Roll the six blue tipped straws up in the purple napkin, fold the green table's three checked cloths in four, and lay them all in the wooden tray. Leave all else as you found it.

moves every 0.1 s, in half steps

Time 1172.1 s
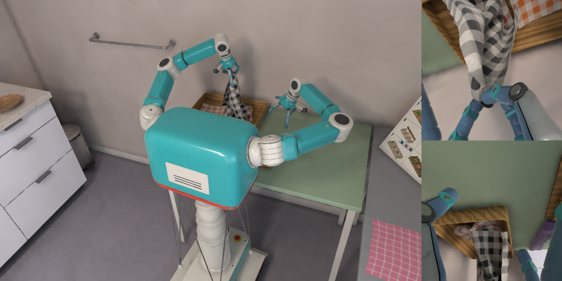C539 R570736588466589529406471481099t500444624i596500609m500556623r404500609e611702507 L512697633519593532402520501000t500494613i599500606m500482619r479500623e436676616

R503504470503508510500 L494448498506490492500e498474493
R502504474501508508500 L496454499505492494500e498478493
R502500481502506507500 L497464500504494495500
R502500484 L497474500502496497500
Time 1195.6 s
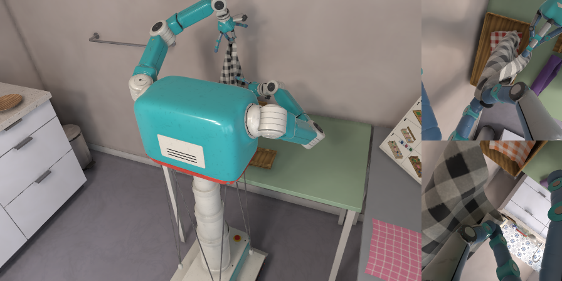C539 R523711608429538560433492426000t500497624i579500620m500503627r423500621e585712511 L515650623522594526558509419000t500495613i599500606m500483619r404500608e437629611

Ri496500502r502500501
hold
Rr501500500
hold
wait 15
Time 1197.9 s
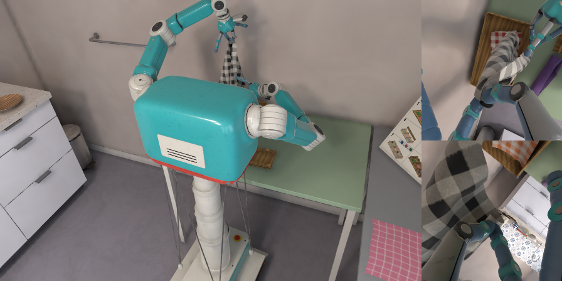C539 R523711607429534561434495425000t500493623i581500619m500502625r419500619e585714509 L515650623522594526558509419000t500495613i599500606m500483619r404500608e437629611

R507498491516500502500t500478501m500526498r487500491
R506498489518500503500i509500493m500524500
R504500488519498505500i506500495r494500495
R506498489519498505500
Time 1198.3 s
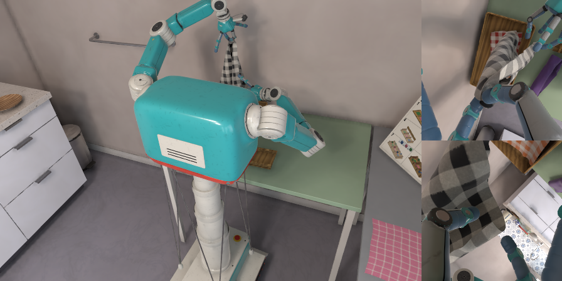C539 R525711605428524565434503425041t500472624i594500610m500526623r406500610e584718504 L515650623522594526558509419000t500495613i599500606m500483619r404500608e437629611

R507498491519500505500
R506498489518500503500
R506498489518498503500
R506498489519498505500
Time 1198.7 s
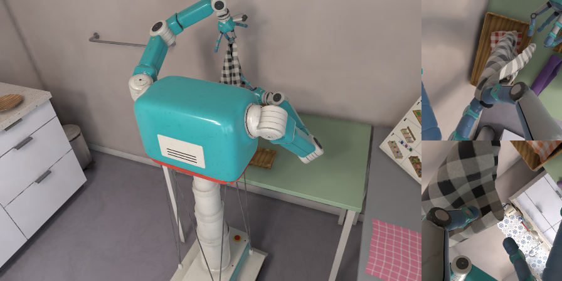C539 R527711603427513567434512426044t500471624i596500608m500529623r404500608e581722499 L515650623522594526558509419000t500495613i599500606m500483619r404500608e437629611

R506500489519500505500
R507500488518500503500
R504498488518498503500
R505498491516498502500
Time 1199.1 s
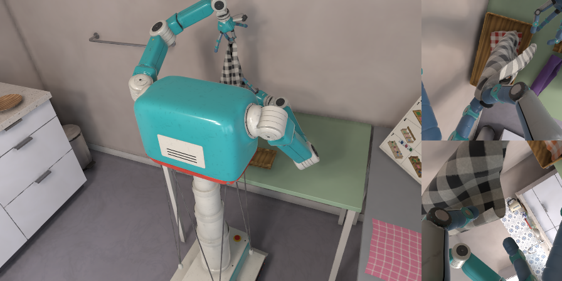C539 R528711601426503568434519427044t500471624i596500608m500529623r404500608e577727495 L515650623522594526558509419000t500495613i599500606m500483619r404500608e437629611

R502498494512500501500
R504498495509500502500
hold
hold
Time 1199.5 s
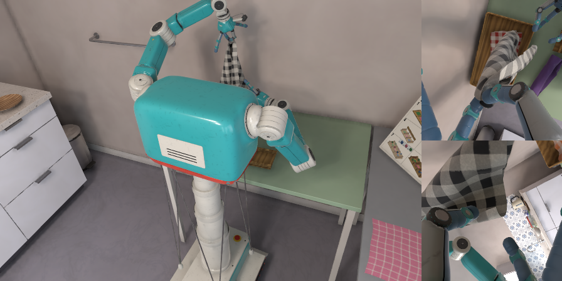C539 R529711600426497567434525429044t500471624i596500608m500529623r404500608e574729494 L515650623522594526558509419000t500495613i599500606m500483619r404500608e437629611

hold
hold
hold
hold
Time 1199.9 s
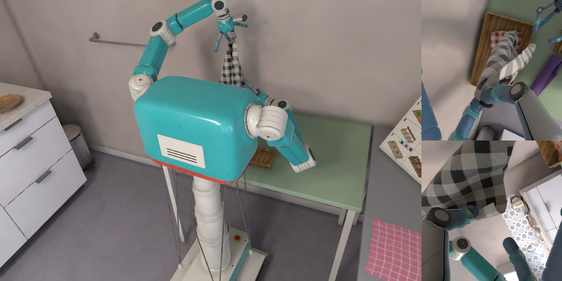C539 R529711600426497567434525429044t500471624i596500608m500529623r404500608e574729494 L515650623522594526558509419000t500495613i599500606m500483619r404500608e437629611

hold
hold
hold
hold
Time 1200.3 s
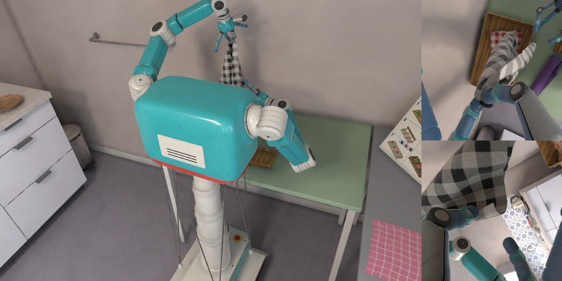C539 R529711600426497567434525429044t500471624i596500608m500529623r404500608e574729494 L515650623522594526558509419000t500495613i599500606m500483619r404500608e437629611

hold
hold
hold
hold
R494496501
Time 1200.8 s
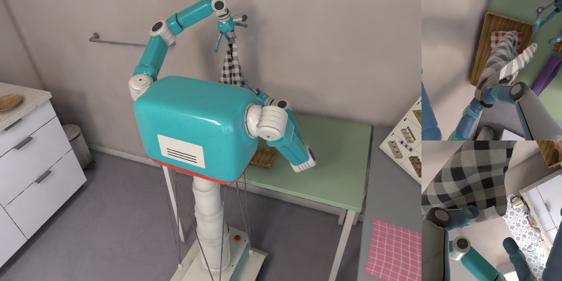C539 R529711600426497567434525429044t500471624i596500608m500529623r404500608e574729494 L515650623522594526558509419000t500495613i599500606m500483619r404500608e437629611

R492496504
R488496509
R484496511
R480496512
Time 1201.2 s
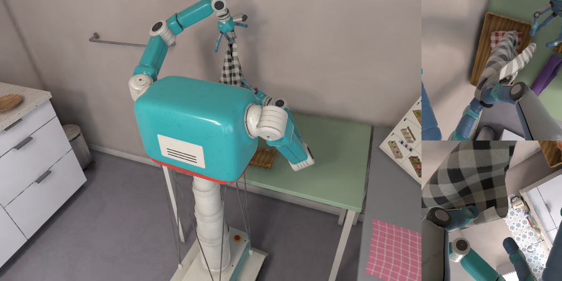C539 R526711603426497567434525429044t500471624i596500608m500529623r404500608e573729496 L515650623522594526558509419000t500495613i599500606m500483619r404500608e437629611

R479496514
R481494515
R481494515
R482496514
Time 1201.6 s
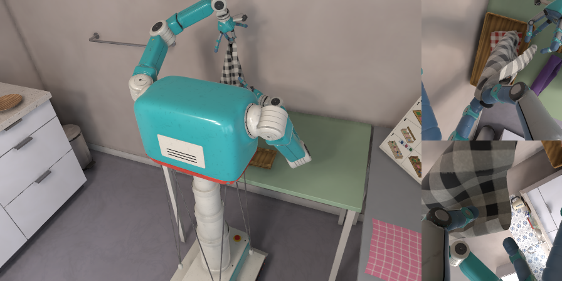C539 R522710607426497567434525429044t500471624i596500608m500529623r404500608e571728500 L515650623522594526558509419000t500495613i599500606m500483619r404500608e437629611

R484496511
R487494507
R491496505
R495498504
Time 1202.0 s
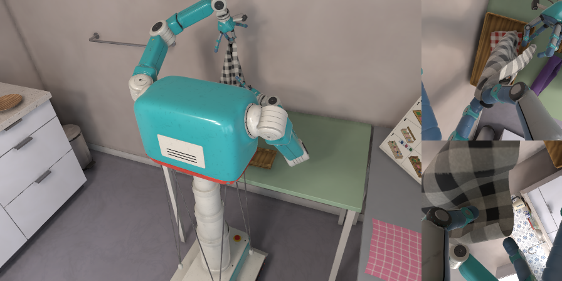C539 R519710609426497567434524429044t500471624i596500608m500529623r404500608e569728502 L515650623522594526558509419000t500495613i599500606m500483619r404500608e437629611

hold
hold
hold
hold
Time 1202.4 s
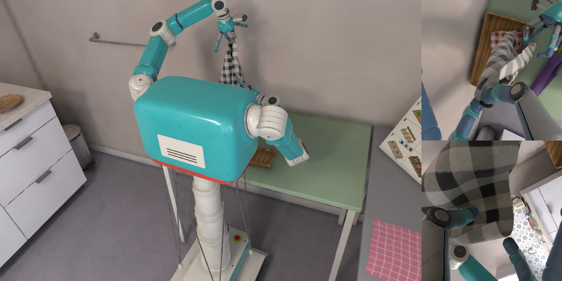C539 R519710609426497567434524429044t500471624i596500608m500529623r404500608e569728503 L515650623522594526558509419000t500495613i599500606m500483619r404500608e437629611

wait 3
R496498499t500506500m500495500
R490498500
R489498501t500506499m500495500
R490496500t500506500m500495500
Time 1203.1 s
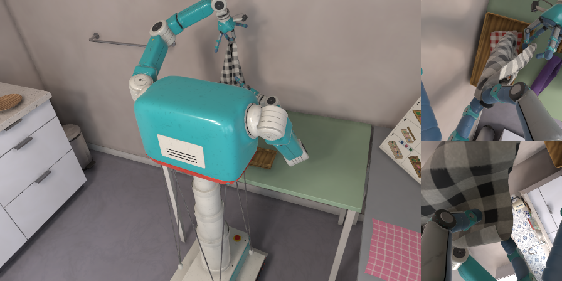C539 R518710609426497567434524429034t500477623i596500608m500525623r404500608e569728503 L515650623522594526558509419000t500495613i599500606m500483619r404500608e437629611

R493496499t500505500m500495500
Rt500505500m500495500
Rt500505500m500495500
Rt500505500m500495500
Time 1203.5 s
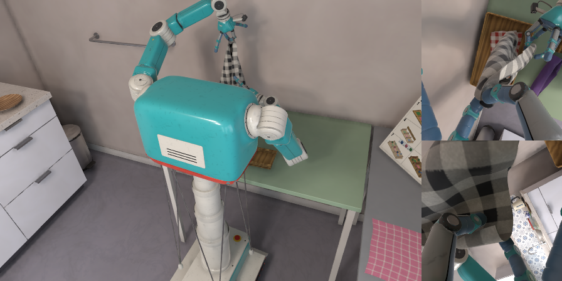C539 R517710609426497567434524429022t500484623i596500608m500519623r404500608e568728503 L515650623522594526558509419000t500495613i599500606m500483619r404500608e437629611

Rt500505500m500495500
Rt500505500m500495500
Rt500505500m500495500
Rt500505500m500495500
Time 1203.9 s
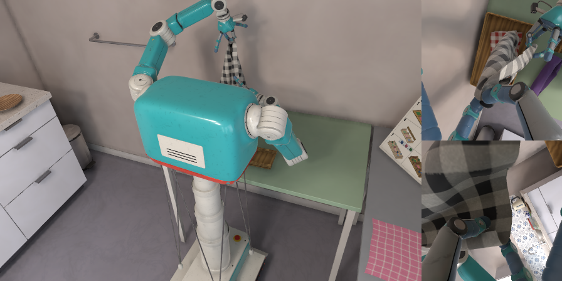C539 R517710609426497567434524429012t500489623i596500608m500514623r404500608e568728503 L515650623522594526558509419000t500495613i599500606m500483619r404500608e437629611

Rt500505500m500494500
Rt500505500m500494500
Rt500506500m500494500
Rt500506500m500494500
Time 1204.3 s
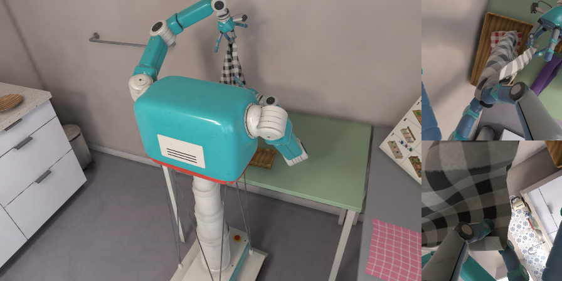C539 R517710609426497567434524429001t500495624i596500608m500509624r404500608e568728503 L515650623522594526558509419000t500495613i599500606m500483619r404500608e437629611

Rt500507499m500491501
Rt500504498m500490500
Rt500514492i498500502m500480488r501500501
Rt500522486i496500503m500467477r504500503
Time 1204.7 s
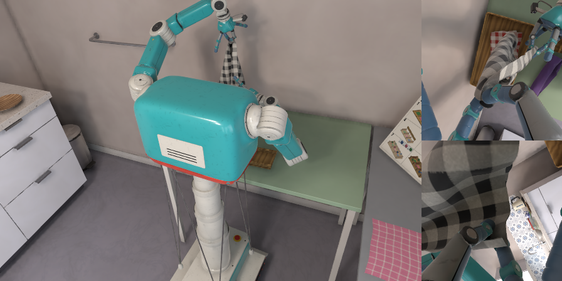C539 R517710609426497567434524429000t500496625i596500609m500507628r404500609e568728503 L515650623522594526558509419000t500495613i599500606m500483619r404500608e437629611

Rt500528480i495500504m500460467r506500505
Ri495500504r505500504
Rt500524481i495500504r505500504
Ri495500504r505500504
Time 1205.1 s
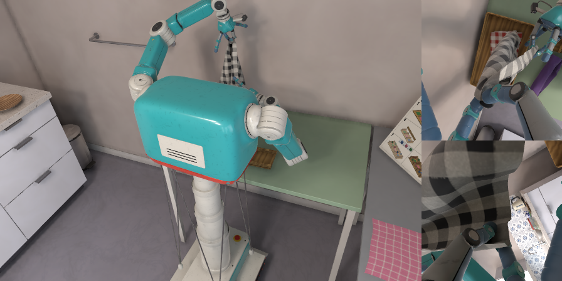C539 R517710609426497567434524429000t500500624i590500613m500508628r410500614e568728503 L515650623522594526558509419000t500495613i599500606m500483619r404500608e437629611

Ri494500504r506500504
Ri494500504r505500504
Ri494500503
Ri494500503r503500502
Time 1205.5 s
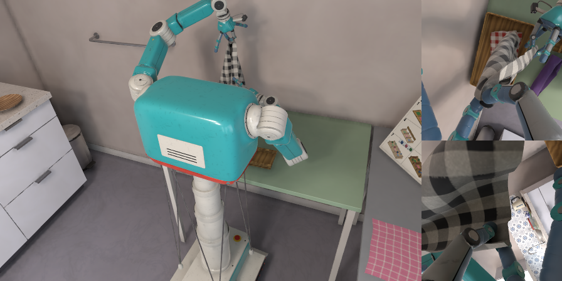C539 R517710609426497567434524429000t500500624i584500617m500508628r415500618e568728503 L515650623522594526558509419000t500495613i599500606m500483619r404500608e437629611

Ri494500503r501500501
Ri495500503
Ri496500502
Rr499500499
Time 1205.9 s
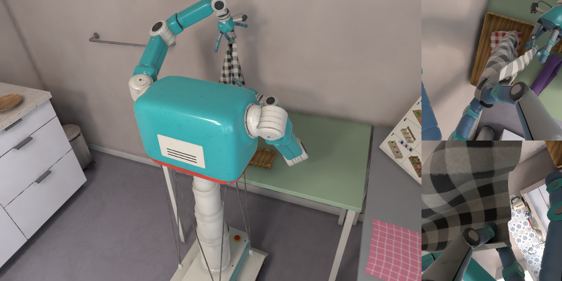C539 R517710609426497567434524429000t500500624i577500621m500508628r416500618e568728503 L515650623522594526558509419000t500495613i599500606m500483619r404500608e437629611

hold
hold
Rr502500501
R501498496r504500502
